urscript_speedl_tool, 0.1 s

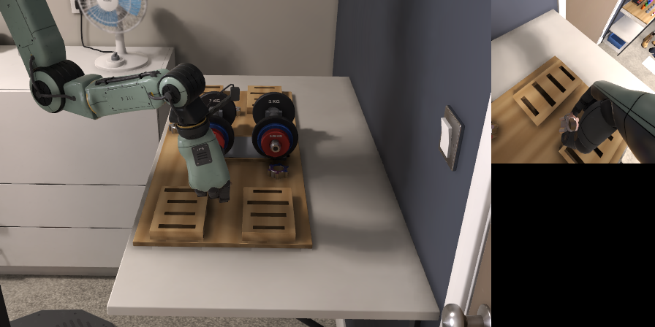R -54 659 1102, 6 79 60, 25 57 -78, 21, tips 20 27 148, 21 81 150, 8 54 76, -13 52 68. Base. Camera 738, 0 48 88, 100 -1 0

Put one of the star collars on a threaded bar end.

speedl(in_tool([0.001, -0.038, 0.028, 0.46, 0.18, -0.43]), a=5)
rq_move(241)
set_thumb([0.000, 0.000, 0.000])
set_index([0.000, 0.000, 0.000])
set_middle([0.000, 0.000, 0.000])
set_ring([0.000, 0.000, 0.000])
set_base([0.000, 0.000, 0.00])
